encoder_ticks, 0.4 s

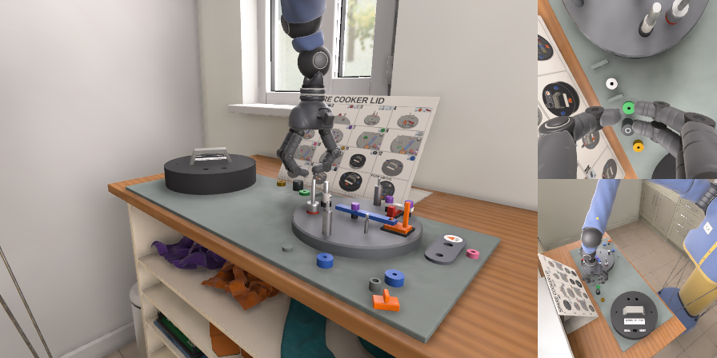R joints 112 15 -128 94 -57 21 -5, 807 -35 66, -2 0 -100, -99 14 2, 16, tips 0 -20 159, 15 18 160, -15 19 160. Torso joints 716. Base. Camera 362 -701 278, 43 86 -27, 89 -45 -1
3327,2215,587,3113,1403,2284,1994,16,0,-20,159,15,18,160,-15,19,160,716,0,0,2048

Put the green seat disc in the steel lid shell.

3292,2202,606,3109,1396,2251,1881,16,0,-20,159,15,18,160,-15,18,160,717,0,0,2048
